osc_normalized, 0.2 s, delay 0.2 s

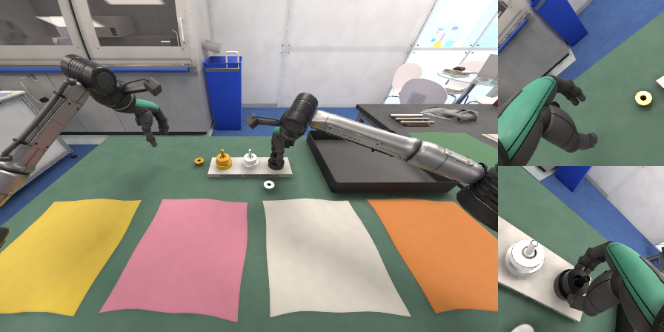R 631 -96 54, 0 -1 -100, 100 0 0, 36, tips 15 20 124, 24 72 125, 6 70 126, -10 42 56, -22 42 51. L 643 282 124, 0 0 -100, -100 1 0, 56, tips 16 -11 125, 23 -82 125, 6 -83 126, -10 -40 66, -21 -39 59. Base. Head 0 28. Camera 191 0 395, 75 0 -66, 0 -100 0

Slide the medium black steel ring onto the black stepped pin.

[0.002, -0.001, -0.022, 0.000, 0.000, 0.000, 0.55, 0.000, 0.000, 0.000, 0.000, 0.000, 0.000, 0.000, 0.000, 0.000, 0.000, 0.000, 0.000, 0.000, 0.000, 0.000, 0.000, 0.000, 0.000, 0.000, 0.000, 0.000, -0.18, 0.000, 0.000, 0.000, 0.000, 0.000, 0.000, 0.000, 0.000, 0.000, 0.000, 0.000, 0.000, 0.000, 0.000, 0.000, 0.000, 0.000, 0.000, 0.000, 0.000]
